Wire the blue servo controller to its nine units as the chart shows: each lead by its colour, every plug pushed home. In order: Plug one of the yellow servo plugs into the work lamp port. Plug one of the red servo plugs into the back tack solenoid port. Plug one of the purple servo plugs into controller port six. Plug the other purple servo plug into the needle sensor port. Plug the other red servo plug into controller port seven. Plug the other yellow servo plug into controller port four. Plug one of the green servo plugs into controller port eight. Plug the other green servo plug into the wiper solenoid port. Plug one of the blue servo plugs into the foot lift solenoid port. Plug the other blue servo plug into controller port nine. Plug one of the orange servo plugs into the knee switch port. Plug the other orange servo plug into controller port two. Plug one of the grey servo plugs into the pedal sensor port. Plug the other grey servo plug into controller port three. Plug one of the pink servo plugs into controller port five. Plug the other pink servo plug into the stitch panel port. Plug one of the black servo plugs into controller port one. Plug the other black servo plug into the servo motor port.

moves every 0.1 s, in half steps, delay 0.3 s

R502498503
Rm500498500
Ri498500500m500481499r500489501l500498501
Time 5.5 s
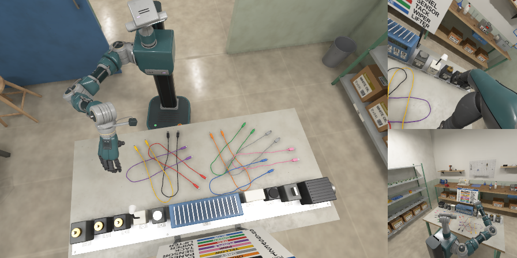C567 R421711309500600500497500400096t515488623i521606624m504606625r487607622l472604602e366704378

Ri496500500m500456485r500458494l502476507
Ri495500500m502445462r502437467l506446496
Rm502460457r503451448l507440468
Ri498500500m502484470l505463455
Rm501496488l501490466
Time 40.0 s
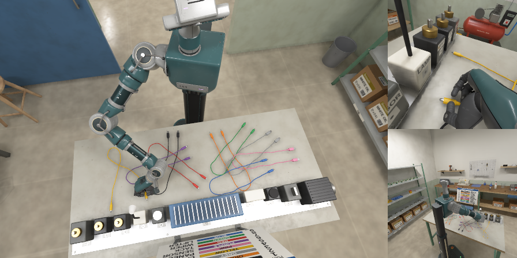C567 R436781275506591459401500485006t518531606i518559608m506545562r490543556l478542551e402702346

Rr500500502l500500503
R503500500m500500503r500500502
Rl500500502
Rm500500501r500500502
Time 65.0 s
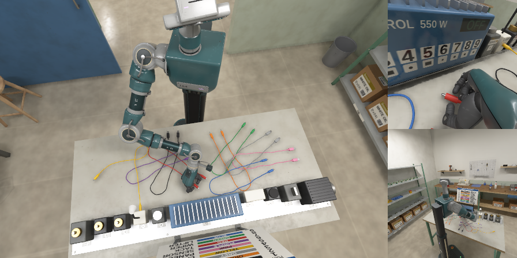C567 R502786288532591474436500423010t518529606i518565607m506544574r490540566l479539559e428717341

Rt499502501i500496501
Rt499503500i500495500
Rt499499500i500495500
Rt500503498i501497498m500500499
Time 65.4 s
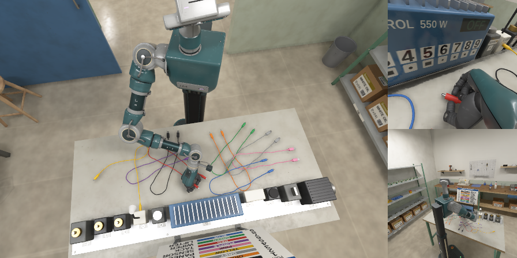C567 R502786288531591474436500423005t518532606i518560608m506544574r490540566l479539559e428717341

Rt500507496i501494496m500500497r500500497l500500497
Rt501511495i502492495l501500497
Rm500500497r500500497
Rt501510496i502491496m500500497r500500497l501501498
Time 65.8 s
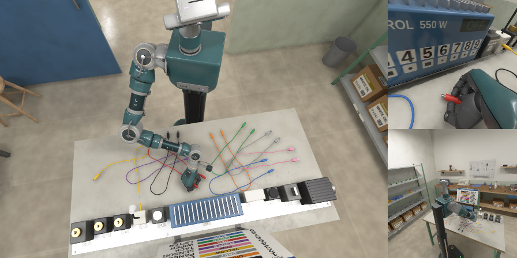C567 R502786287531591474436500423003t518532606i519557608m506544574r490540566l479539559e428717341

Rm500500497l500500498
Rm500500497r500500497l500500498
Ri500490495m500500497r500500497l500500498
hold
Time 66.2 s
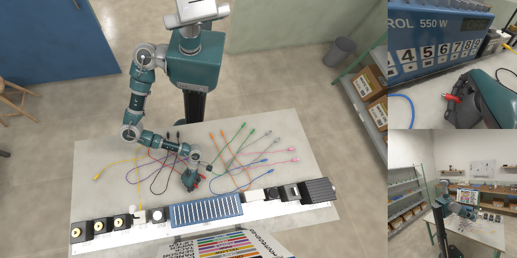C567 R502786288531591474436500423001t518535605i520557607m507544570r490540562l479539556e428717341

R502498503m500500497r500501497l500501498e501494494
R502490503
R501470502t501508496i502492496m500500497l500501498
R494452502500502500500t500505498i501495498m500501498r499501499
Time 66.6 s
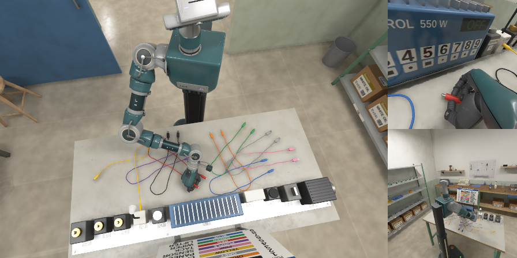C567 R502786288531591474436500423000t518535605i519557607m507544566r491540559l479540553e428717341

R470436497497508500500t500504498i500496498l500501499e465476493
R444432495496516498500i500496498r499501499e450472500
R418434491496524495500i501495497r500502499e437470509
R404438489496530495500t501505498i501494497e434472519
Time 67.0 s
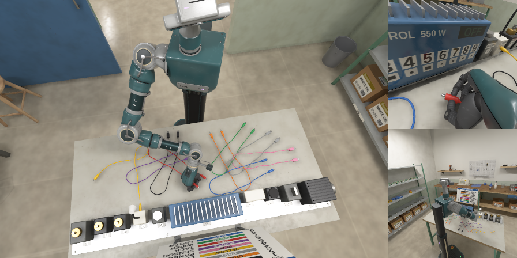C567 R502780288531591474436500423001t518535606i519557608m507544563r490541557l479541551e426715340

R396444487496532498500t501507497i502493496r500501500e435472523
R394450489497532500500t501508496i502492495e439472525
R392458488497532500500t501509496i502491495e443470527
R390464487500534500500t501508497i501492496e446470528
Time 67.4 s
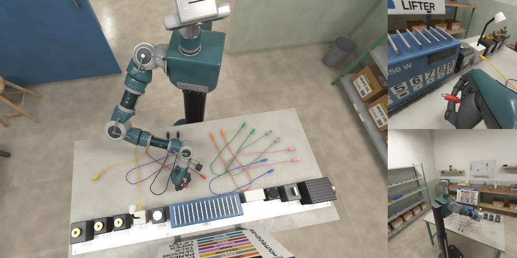C567 R486767286529590467424500434002t518534606i518557608m507545563r490543556l478542551e414709342

R388470486500534500500t501504498i500495498e450472530
R386476487500532500500i500496498e451472531
R386488487498528501500i500496498e453472535
R385500486500526500500t500504498e457474537
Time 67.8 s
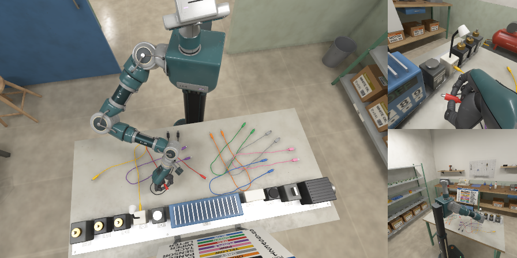C567 R463758282521589460411500454001t518535606i520557607m507545563r490543556l478542551e401703348

R385514486501524502500e463478537
R386524487501520502500e467482537
R386528487500516503500e471484534
R387532489500514500500i501495497e475484531
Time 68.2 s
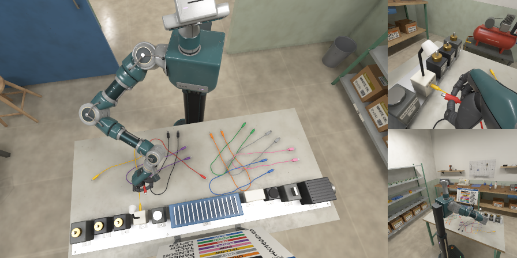C567 R438755279513589456404501474002t518534606i519557608m507545563r490543556l478542551e392697355

R389534488503512500500t501506498i501494497e481486524
R390536487503508500500t501507497i501493496e485490521
R400536487504504502500t501508496i501492496e491494514
R410536487504502502500t501509495i502491495e495496506
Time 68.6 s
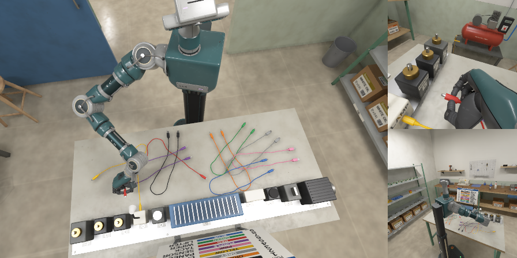C567 R414761276507589455401500486002t518534606i519557608m507545563r490543556l478542551e386694362

R434534484504500502500t501510495
R453532480503500500500
R479526478t501511495i501489494
R497520482
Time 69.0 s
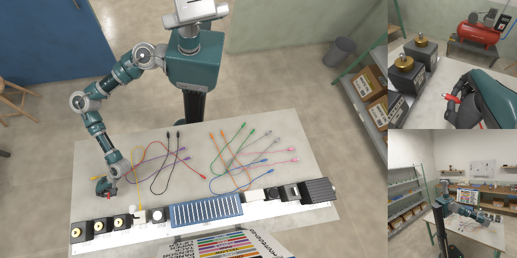C567 R392769273504591458401500490001t518535606i519557607m507545563r490543556l478542551e384692364

R506510491t501509496i502491495
R503502498t500506498i501494498
Rt501505498i501495498
Rt500505498
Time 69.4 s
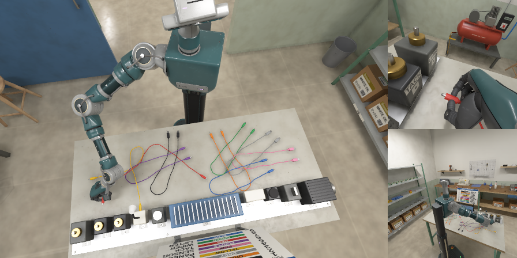C567 R386775268505591459401500490001t518535606i519556607m507545563r490543556l478542551e386694362

hold
hold
hold
hold
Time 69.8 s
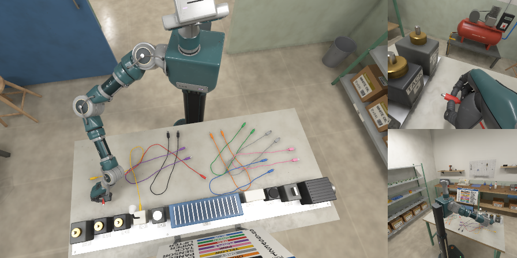C567 R386776268504591459401500490002t518534606i519557608m507545563r490543556l478542551e386695361

R504498492500498500500
R505498484501496502500
R507498475501494502500
R507498472503494500500
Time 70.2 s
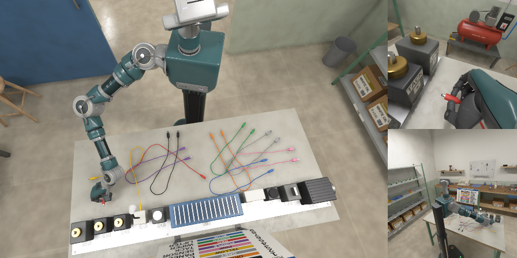C567 R386776268504591459401500490002t518534606i519557608m507545563r490543556l478542551e386695361

R506496471502494499500
R507496470500494500500
R507496470
R509498471501498502500
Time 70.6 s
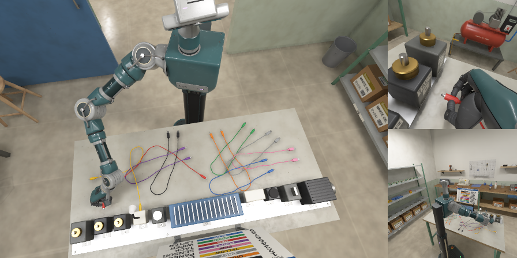C567 R387776262506592461401500486002t518534606i519557608m507545563r490543556l478542551e389696358

R506498478
R505498486
R504498495
R505498496e504496492
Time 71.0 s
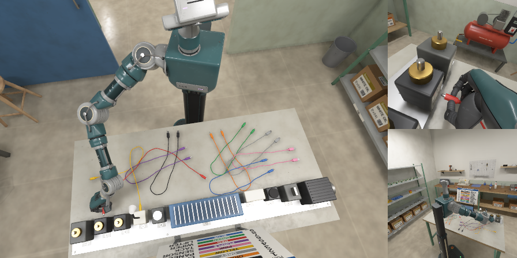C567 R388776256506592462401500483002t518534606i519557608m507545563r490543556l478542551e392696353

R505498496e506496491
R505498494e507498492
R505498496t501506498i501494497
Rt501507497i501493496
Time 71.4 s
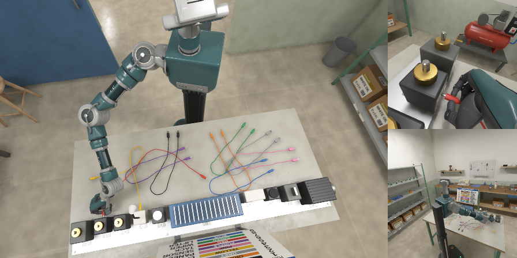C567 R388776254506592461401500483002t518534606i519557608m507545563r490543556l478542551e393696351

Rt501508496i501492495
Rt502509496i502491495
Rt502510495i502490494
Rt502516492i503486491
